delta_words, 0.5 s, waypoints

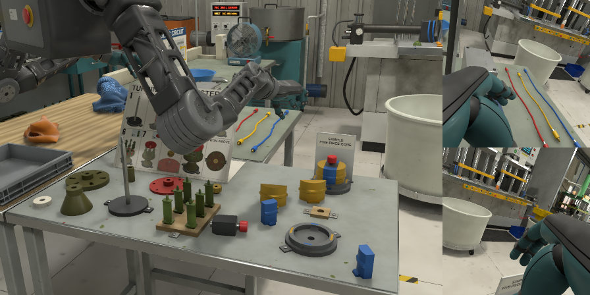R 203 341 1265, 27 86 44, 82 -44 35, 50, tips 15 15 124, 24 79 126, 6 80 125, -10 40 66. L -290 293 1632, 73 61 -32, -41 1 -91, 96, tips 15 12 123, 21 -106 124, 4 -106 125, -13 -107 122. Camera 580, 0 34 94, 100 1 0

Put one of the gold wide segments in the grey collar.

R right 15 down 63 near 54 tipnear 22 ccw 18 tipright 20 open 2t500499500i500501500r500501500 L right 0 tipaway 0
